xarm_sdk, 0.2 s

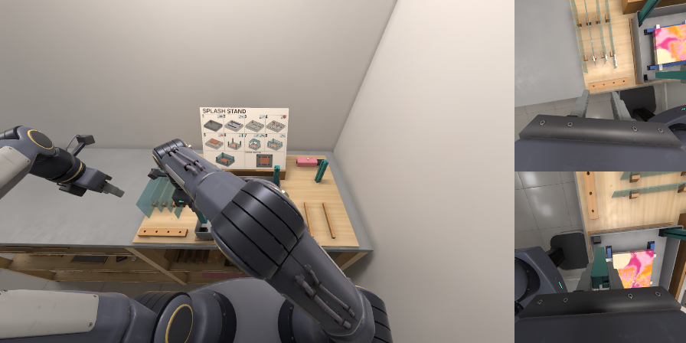R 368 209 224, 0 0 -100, 100 -4 0, 24. L 368 448 301, 25 -6 -97, -26 -97 0, 40. Base. Head 0 47. Camera 52 3 730, 68 0 -73, 0 -100 0
right.set_servo_cartesian([368.2, 209.1, 224.3, -179.9, 0.0, 87.8])
right.set_gripper_position(183)
left.set_servo_cartesian([367.5, 448.1, 301.3, -179.9, -15.0, -15.0])
left.set_gripper_position(306)
base.move(0.0, 0.0, 0.0)
head.move(0.0, 47.0)

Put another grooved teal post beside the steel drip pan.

right.set_servo_cartesian([357.2, 228.3, 200.5, -179.8, -0.3, 89.0])
right.set_gripper_position(3)
left.set_servo_cartesian([367.5, 448.2, 301.5, -179.9, -15.0, -15.0])
base.move(-0.1, 0.0, 0.0)
